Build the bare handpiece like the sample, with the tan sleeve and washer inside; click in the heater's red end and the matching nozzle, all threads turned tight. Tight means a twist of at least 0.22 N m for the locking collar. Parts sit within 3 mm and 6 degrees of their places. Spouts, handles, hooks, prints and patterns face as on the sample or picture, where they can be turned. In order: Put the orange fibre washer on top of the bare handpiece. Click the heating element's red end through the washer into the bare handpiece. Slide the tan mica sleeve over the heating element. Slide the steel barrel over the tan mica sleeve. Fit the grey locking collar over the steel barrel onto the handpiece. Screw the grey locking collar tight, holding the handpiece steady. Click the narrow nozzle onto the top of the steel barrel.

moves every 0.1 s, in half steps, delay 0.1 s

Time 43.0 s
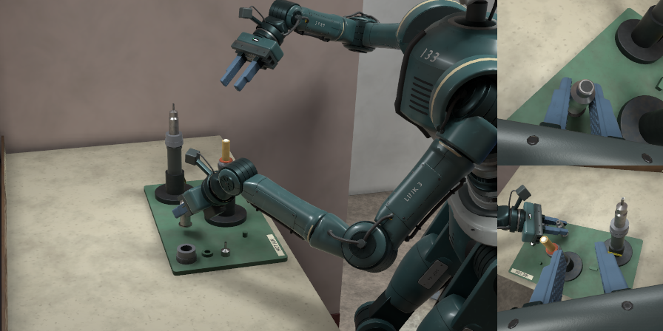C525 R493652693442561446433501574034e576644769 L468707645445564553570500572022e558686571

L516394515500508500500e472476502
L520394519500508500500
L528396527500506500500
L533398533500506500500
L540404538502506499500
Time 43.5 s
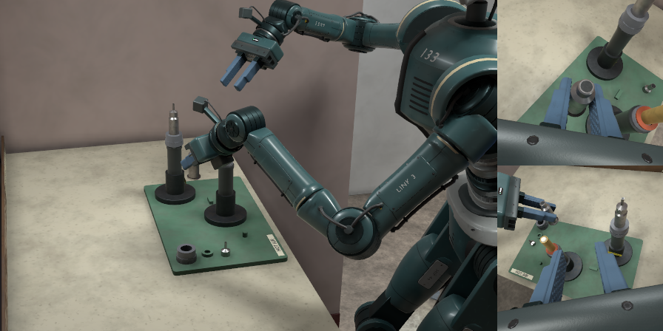C525 R493652693442561446433501574034e576644769 L474680650448564557574500568022e551679571

L547412544502506499500
L553430546500506500500
L552450549500506500500
L543480539499506498500
L529506528
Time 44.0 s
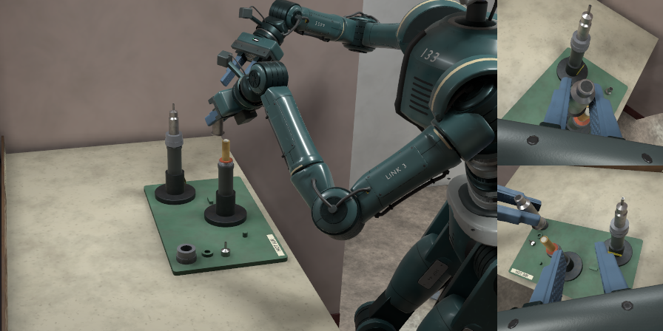C525 R493652693442561447433501574034e576644769 L486661662451564560577500563022e544673578

L516524515500502500500
L507528506
L502518499e512514501
L500506500
hold
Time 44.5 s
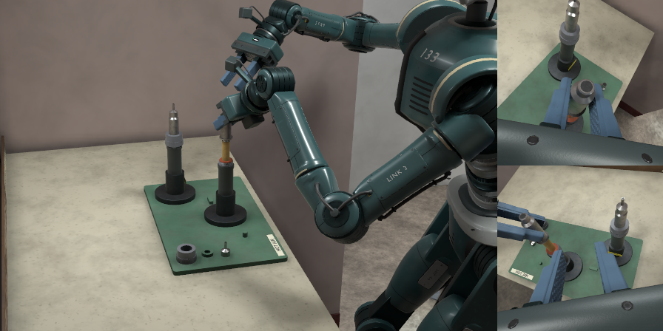C525 R493652693442561446433501574034e576644769 L489666664452564560578500562022e546676579

hold
L499506498
L499510498
L499514498
L500514500
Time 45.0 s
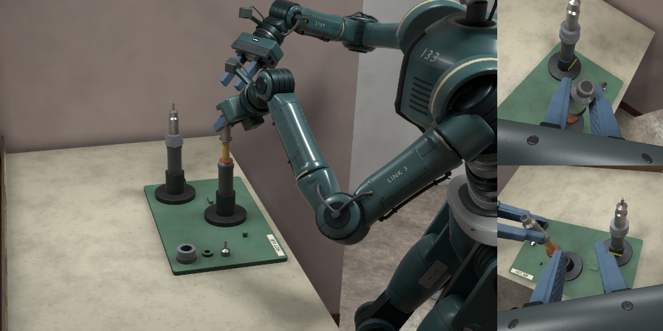C525 R493652693442561446433501574034e576644769 L489667664452564560578500563022e547676579

L500510500
hold
hold
L498500501
L498492501
L498486501
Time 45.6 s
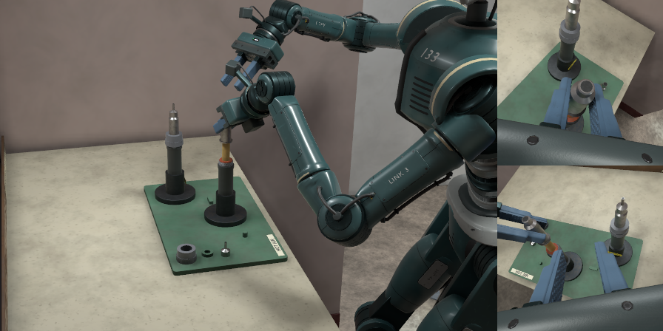C525 R493652693442561447433501574034e576644769 L489668664452564560578500563022e547677579

L500482500
hold
hold
hold
L500502500
L500506500
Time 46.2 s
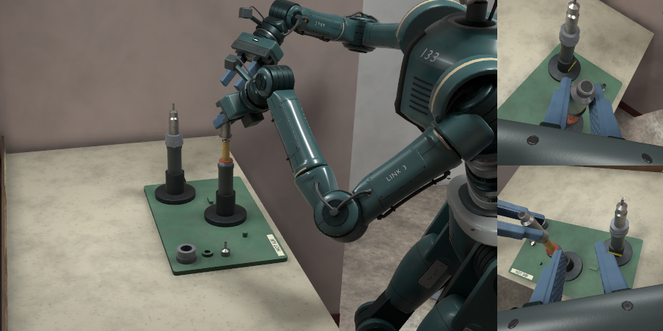C525 R493652693442561447433501574034e576644769 L489665664452564560578500562022e546675579

hold
hold
hold
L502504499
L504510500
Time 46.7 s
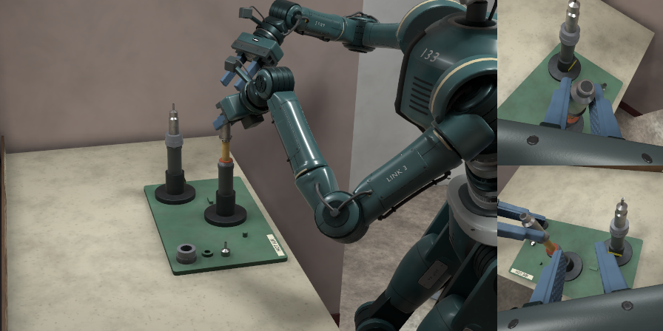C525 R493652693442561446433501574034e576644769 L489666664452564560578500563022e546676579

L503514501
L501514502
L500510500
L502508499500502500500
hold
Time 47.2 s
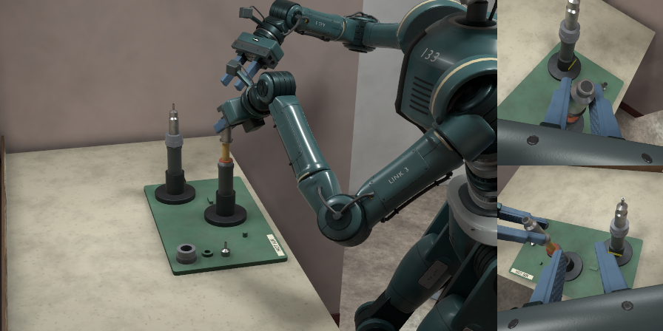C525 R493652693442561446433501574034e576644769 L490668664451563560578500562022e547677579

hold
L500500500
L500494500
L500486500
L500482500
hold
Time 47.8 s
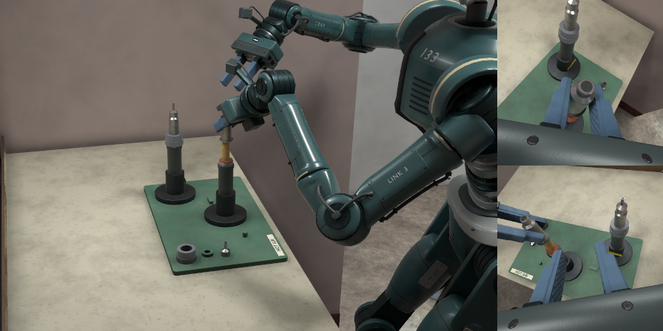C525 R493652693442561447433501574034e576644769 L490666664452564561579500562022e546676579

hold
hold
L500502500
L500506500
hold
hold
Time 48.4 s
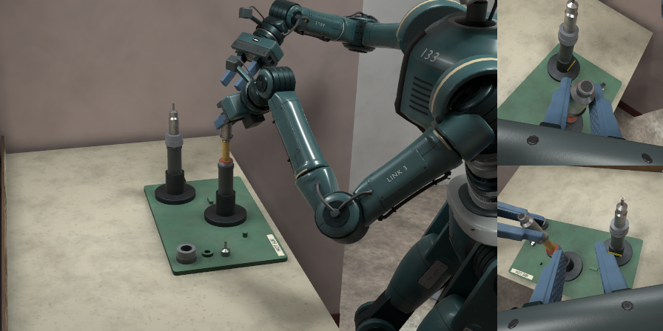C525 R493652693442561446433501574034e576644769 L490666664452564561579500562022e546676579

hold
L500504500
L501508502
L501514502
L500514500
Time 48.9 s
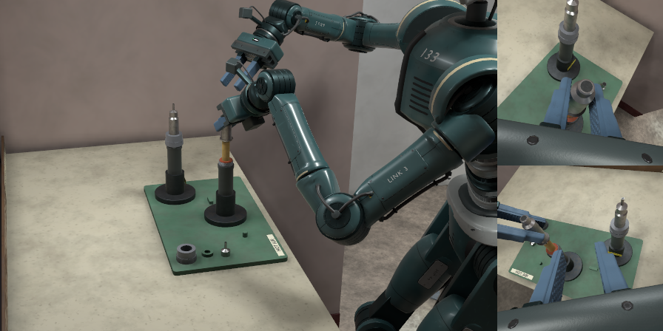C525 R493652693442561446433501574034e576644769 L490667664452563561579500562022e547676579

L500510500
L500508500499500498500
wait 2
L500500500
L500494500
L500486500
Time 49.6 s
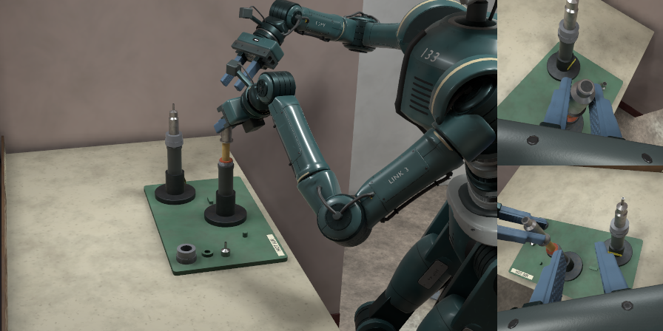C525 R493652693442561446433501574034e576644769 L490668664452563561579500562022e547677578

L500482500
L500488500
hold
hold
L500502500
L500506500
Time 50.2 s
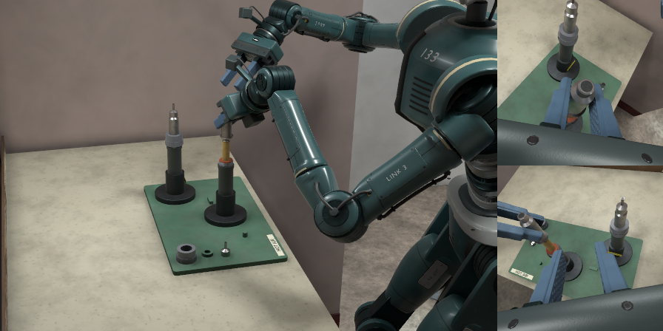C525 R493652693442561447433501574034e576644769 L490665664453564561579500562022e546675579

L500506500
hold
hold
L500504500
L499508498
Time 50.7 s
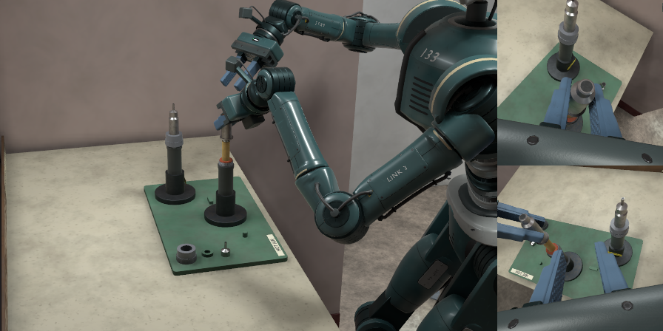C525 R493652693442561446433501574034e576644769 L490666664452564561579500562022e546676579

L499514498
L500514500
L500510500
hold
hold
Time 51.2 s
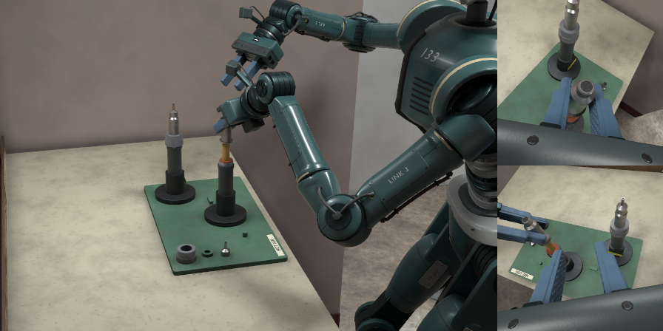C525 R493652693442561446433501574034e576644769 L490668664452563561579500562022e547677578

L500500500
L500492500
L500486500
L500482500
hold
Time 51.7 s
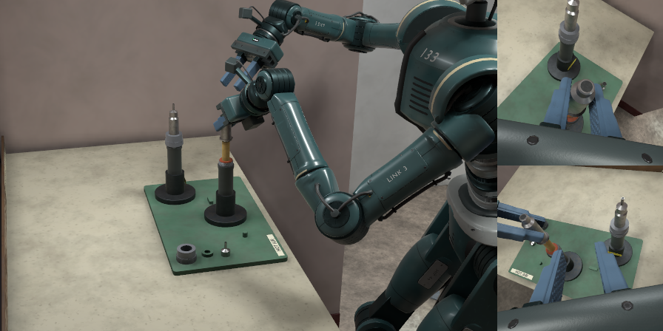C525 R493652693442561447433501574034e576644769 L490666664453564560579500562022e546676578

hold
hold
L500504500
L500506500
L500506500
hold
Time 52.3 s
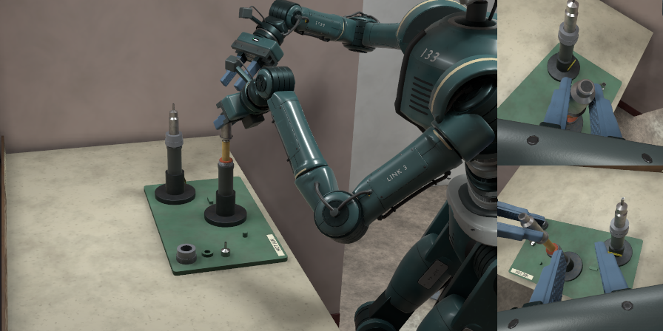C525 R493652693442561446433501574034e576644769 L489666664453564561579500562022e546675579

hold
hold
L500502500
L501506502e507508506
L501512502
L501514502
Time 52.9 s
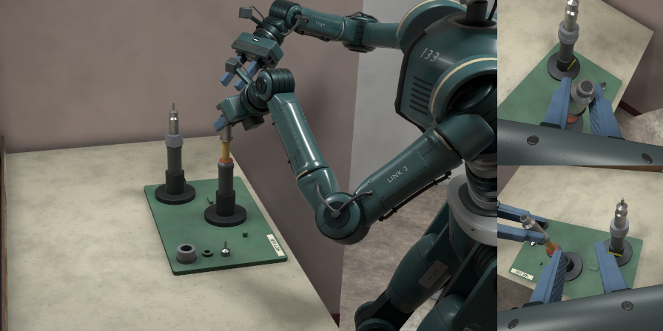C525 R493652693442561446433501574034e576644769 L490667664453564561579500562022e546676579

L500510500
hold
hold
L500500500
L500492500
L498484501
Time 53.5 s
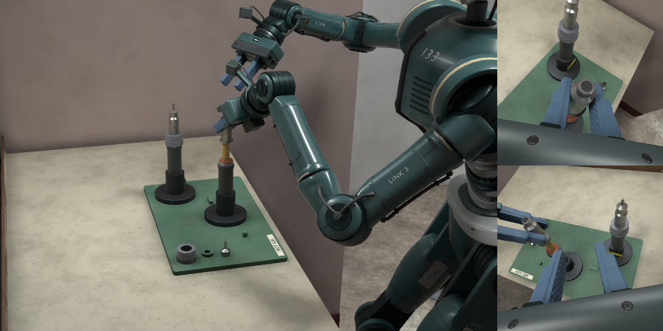C525 R493652693442561447433501574034e577644769 L490668664452564561579500562022e547677579

L500482500
L500488500
hold
hold
hold
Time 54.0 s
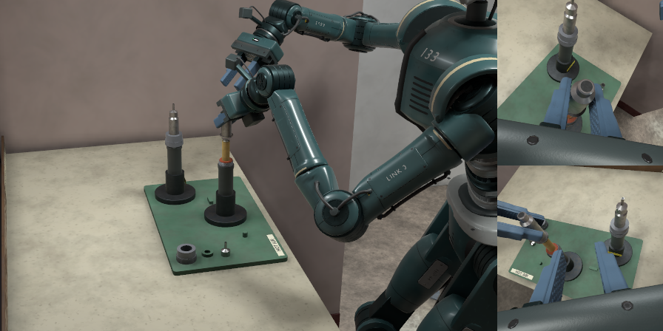C525 R493652693442561447433501574034e576644769 L490665664453564561579500562022e546675580

L499504498
L499508498
hold
hold
hold
L501504502
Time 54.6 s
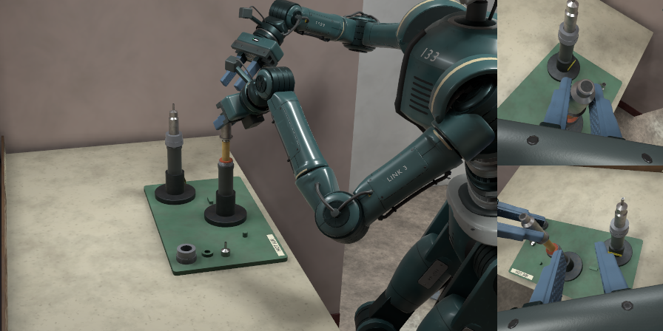C525 R493652693442561446433501574034e576644769 L489666664453564561579500562022e546676579

L501506502
L500508500
L500506500
hold
hold
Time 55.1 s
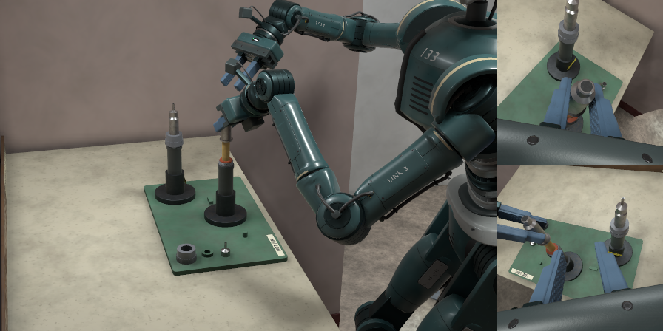C525 R493652693442561447433501574034e576644769 L489667664452564561579500562021e547676579

hold
hold
hold
L502500499
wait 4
L499500498
hold
hold
hold
L498500501
hold
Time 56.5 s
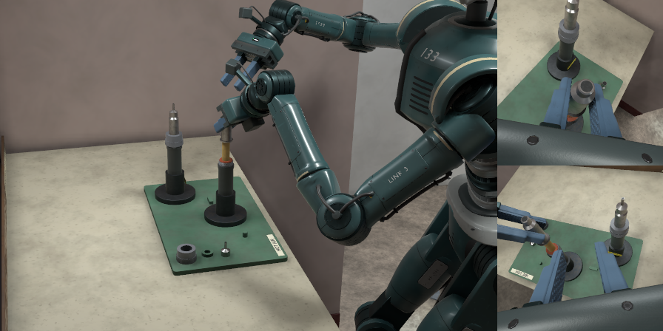C525 R493652693442561447433501574034e576644769 L490667664452564561579500562021e547676579

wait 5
L500502500
L500504500
L500506500
L500506500
hold
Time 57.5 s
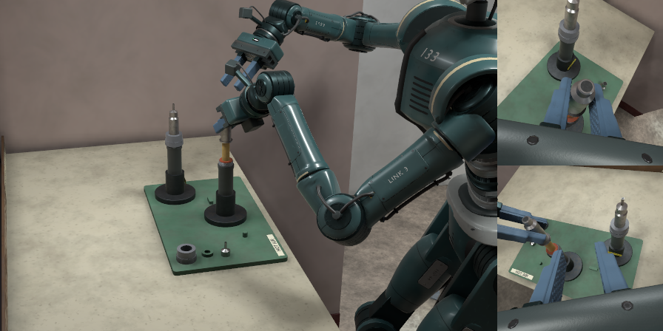C525 R493652693442561447433501574034e576644769 L489668664452564561579500562022e547677579

hold
L502506499
hold
L503504501
hold
hold
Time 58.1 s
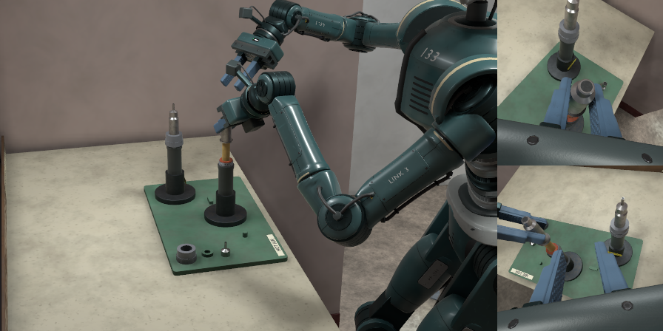C525 R493652693442561447433501574034e576644769 L490668664452563561578500562021e547677579

hold
hold
hold
L502504499
hold
hold
L500502500
L501500502
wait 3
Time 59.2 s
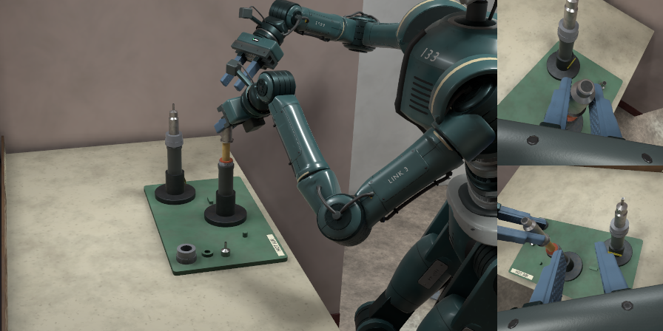C525 R493652693442561447433501574034e576644769 L490668664452564561579500562021e547677579

hold
L500502500
L500504500
L500506500
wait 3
L498506501
hold
L503506501
L502506499
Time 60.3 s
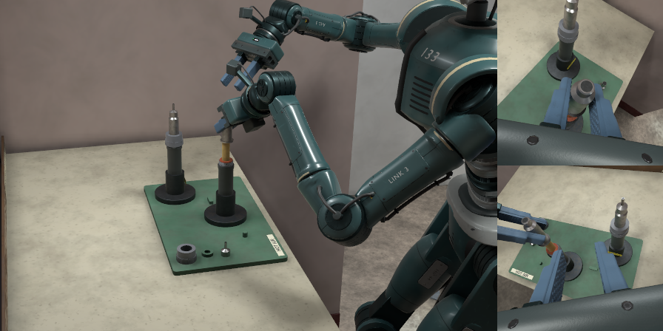C525 R493652693442561447433501574034e576644769 L490668664452564561579500562021e547677579

L499506498
hold
L497506499
hold
L496504500
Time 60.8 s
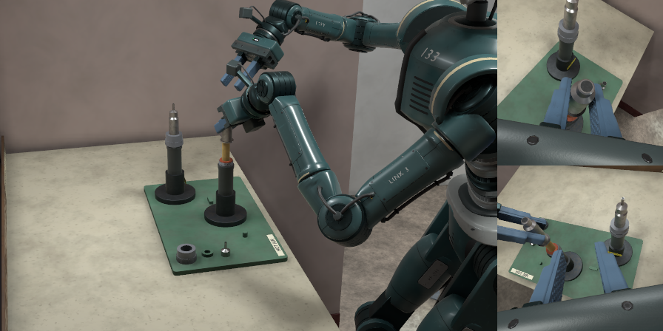C525 R493652693442561447433501574034e577644769 L490668664452563561579500562021e547677578

L496504502
L497506504
L502506504
hold
L504504503500500500500
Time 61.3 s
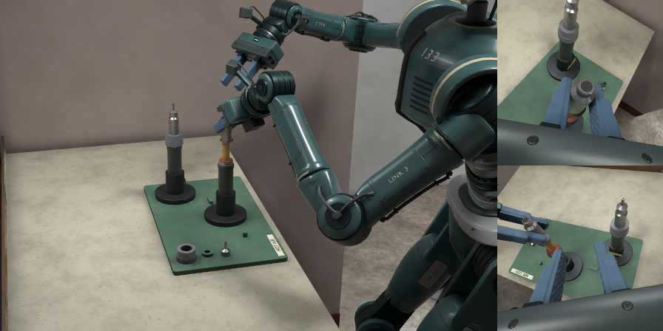C525 R493652693442561447433501574034e576644769 L490668665452564560578500562021e547677579

L504506503
L505506502
L504506498
L503506496
hold
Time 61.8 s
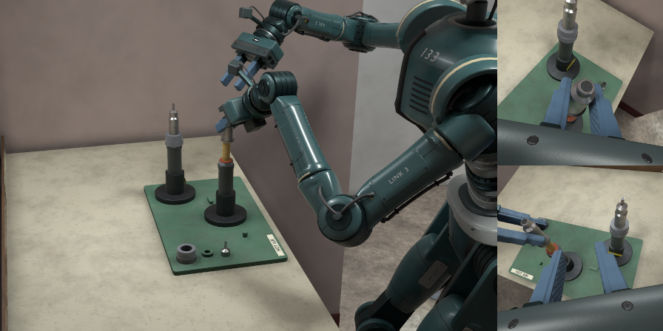C525 R493652693442561447433501574034e576644769 L490668665451563561578501562021e547677579

L500506496
hold
L499506494
L497506495
L494506496
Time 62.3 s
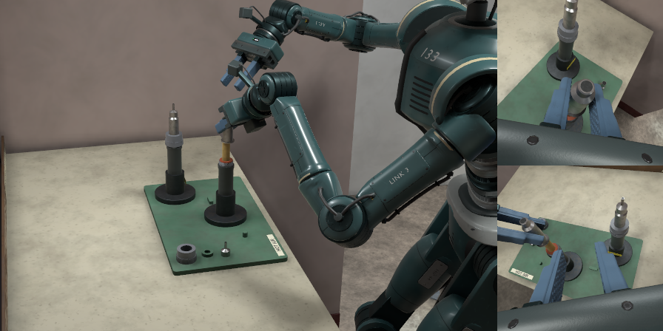C525 R493652693442561446433501574034e577644769 L490668664452563561579500562022e548677578

hold
L493506499
L494504501
hold
L495506503
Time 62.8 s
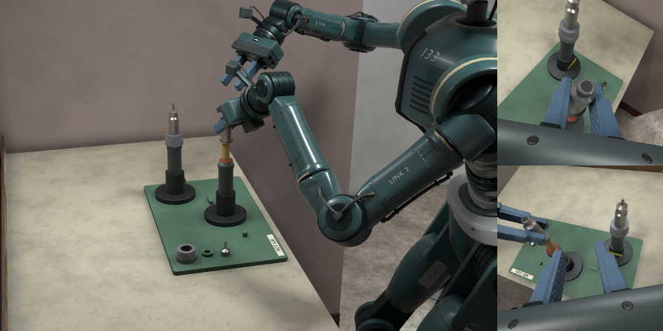C525 R493652693442561447433501574034e576644769 L489668664452563561579500562021e547677578

L497506504
L500506504
L499500503
L500500500
hold
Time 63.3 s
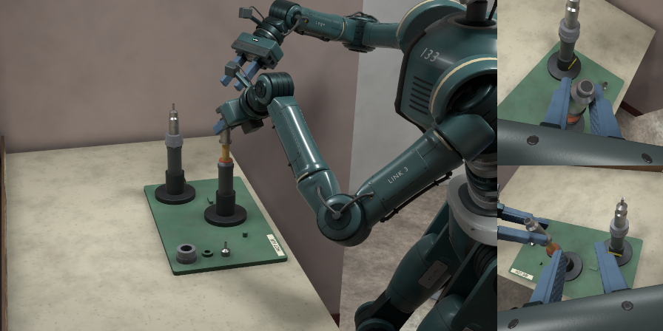C525 R493652693442561447433501574034e576644769 L489669664452564560578500562021e547677579

L500504500
L500504500
L500506500
L500506500
L500506500
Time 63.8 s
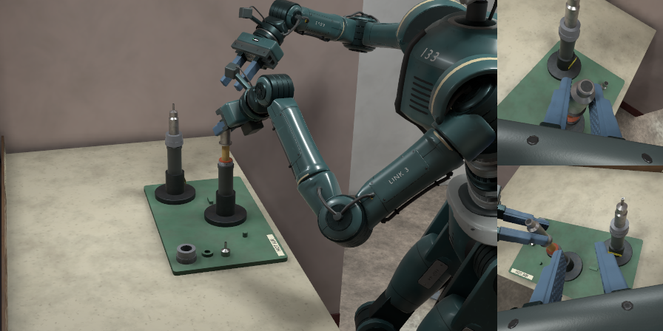C525 R493652693442561446433501574034e576644769 L489670664452564560578500562021e547677578

L500504500
L500506500
L500506500
L500506500
L500504500
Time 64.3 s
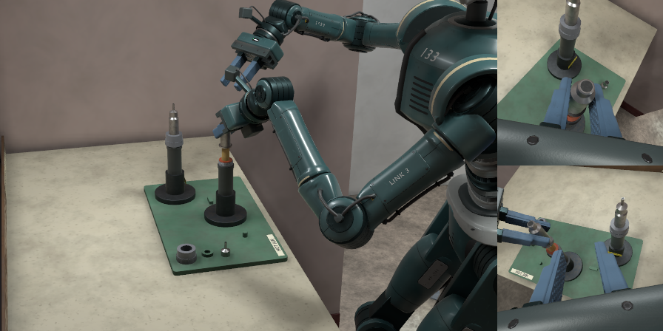C525 R493652693442561447433501574034e576644769 L489671664452564560578500562021e548678578

L500504500
L500504500
L500506500
L499506498
L499504498
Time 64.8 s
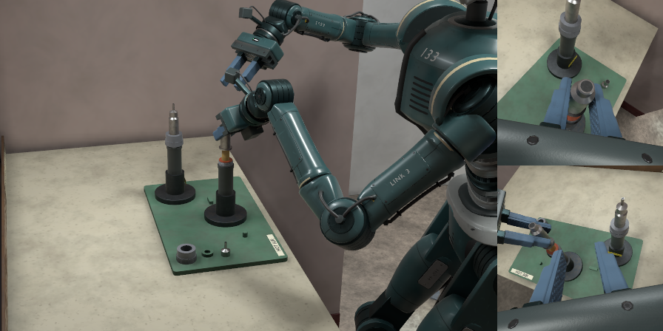C525 R493652693442561447433501574034e576644769 L489672664452564560578500562021e549678578

L500504500
L500504500
L500504500
L500504500
L500506500
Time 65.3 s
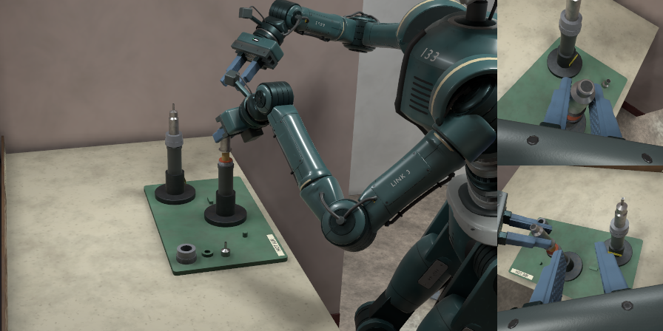C525 R493652693442561447433501574034e576644769 L489673664452564561578500562021e549679578

L500506500
L500506500
L500504500
L500504500
L500504500
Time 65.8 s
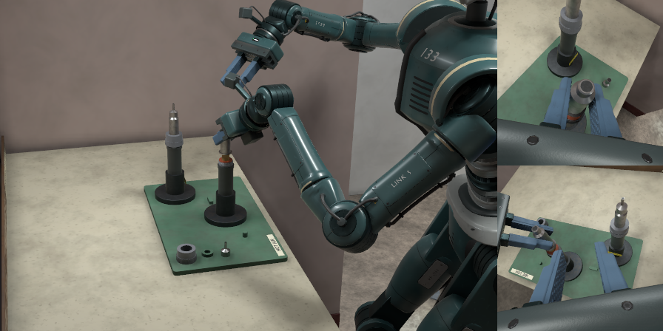C525 R493652693442561447433501574034e576644769 L489675664452564560578500562021e550679577

L500506500
L500506500
L500506500
L500504500
L500504500
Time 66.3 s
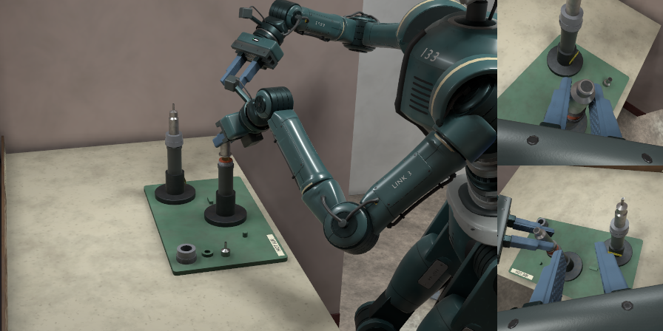C525 R493652693442561447433501574034e576644769 L489676664452564560578500562021e550680577

L500504500
L500506500
L500506500
L500504500
L500504500
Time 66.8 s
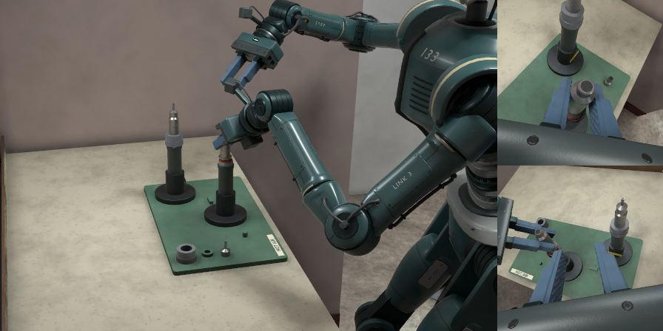C525 R493652693442561447433501574034e576644769 L489677664452564560578500562021e551680577

L500504500
L500506500
hold
L500504500
L500504500
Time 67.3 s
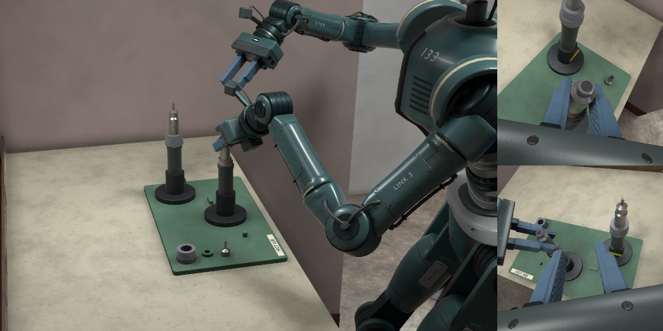C525 R493652693442561447433501574034e576644769 L489679664452564560578500562021e551681577

L500506500
L500508500
hold
L500510500
L500508500499500498500
hold
hold
L500506500
L500500500500500500500
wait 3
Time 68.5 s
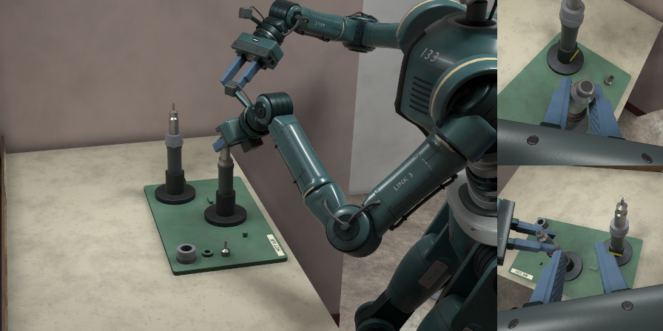C525 R493652693442561447433501574034e576644769 L489679664452563561578500562021e551681576

hold
hold
L502500499499500498500
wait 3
L501500502500500500523
hold
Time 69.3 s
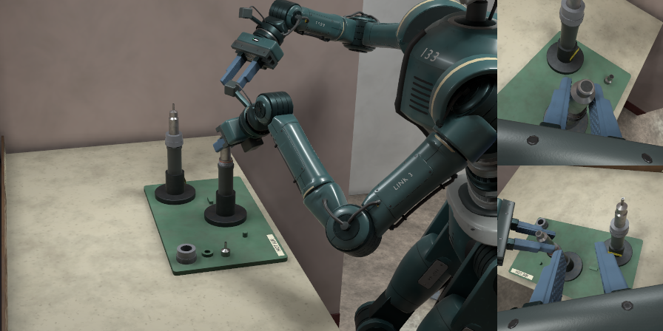C525 R493652693442561446433501574034e576644769 L489679664453564560578500562022e551681576

L500500500
hold
hold
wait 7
R507522492495498504528 L511498481498498496514
R513548485491498509500 L521498461495494494500
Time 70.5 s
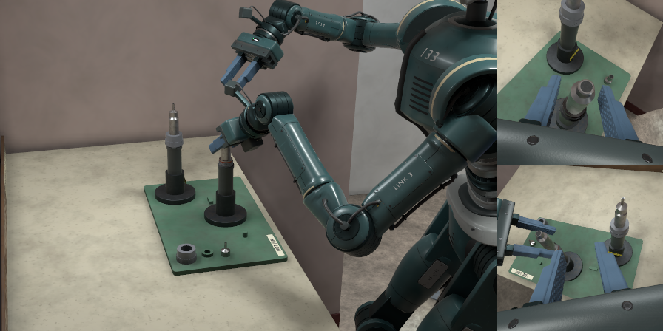C525 R493652693442561447433501574034e576644769 L489679664453564560578500562044e551681576

R519574475488498512500 L520506440489488485500
R523586469486496513500 L512518428485482478500
R523594465484494514500 L499526423484480475500
R520594464484496517500 L490532423483480473500
R515594462484496517500 L482536424481480474500
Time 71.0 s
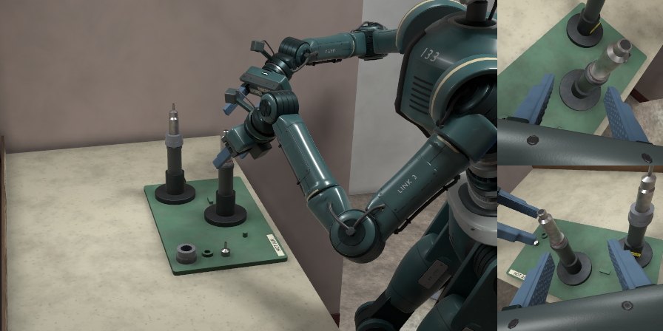C525 R497671686438549439430501572062e585651771 L493682649456576548570496571058e552680569

R512592459483496515500 L476538430481480474500
R503588454483496515500 L471540434481480474500
R496582453484496514500 L467540436483480473500e485484505
R489562459488496512500 L463544440483480473500
R485540467491498509500 L462546447481482474500e474470506
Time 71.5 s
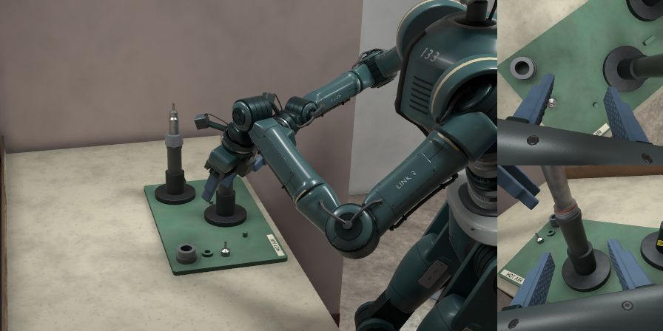C525 R499695675435531431427500569062e588667764 L486692631470591528555493583058e549675567

R487518482 L461548450482482475500e467460505
R495506494 L458548453482480475500
R500500500501500502500 L462552461482480475500
L467554472483482477500
L477548480487484482500
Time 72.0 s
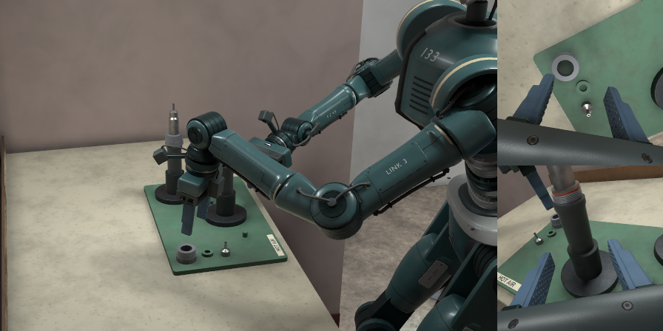C525 R497701671434525429427500568062e585671760 L476704618490599508538496592058e541667571

L490536487490488487500
L497520495
hold
L500502500500500500500
hold
